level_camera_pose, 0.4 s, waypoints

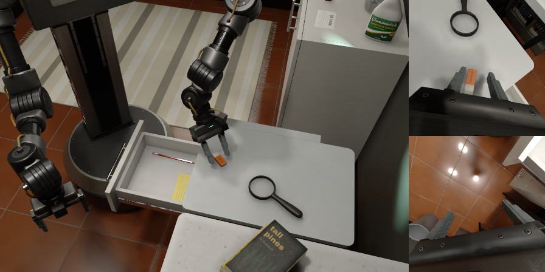R -393 989 511, 0 100 0, 86 0 51, 110. L 47 988 727, 33 79 -52, -84 0 -54, 49. Camera 1708, 0 77 63, 100 0 0
R402747378500600500586500551110 L512747432533579448416500446049

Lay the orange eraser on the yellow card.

L511752437534579448417500445049
